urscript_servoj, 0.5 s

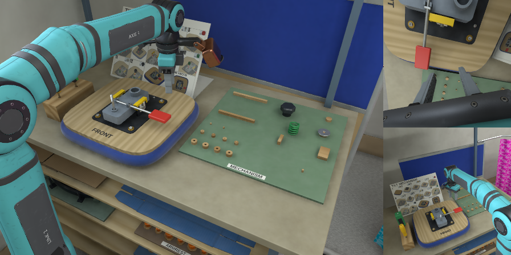R joints 42 -2 100 0 83 66, 488 -384 184, 0 1 -100, 95 -32 0, 48. Base. Camera -415 -235 739, 76 -18 -63, -25 -97 -1
servoj([0.7354, -0.0382, 1.7384, 0.0083, 1.4417, 1.1580])
rq_move(145)
set_base([0.000, 0.000, 0.0000])

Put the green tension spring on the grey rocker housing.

servoj([0.9459, 0.0835, 1.6628, -0.0027, 1.3942, 0.5545])
set_base([0.000, 0.000, 0.0005])
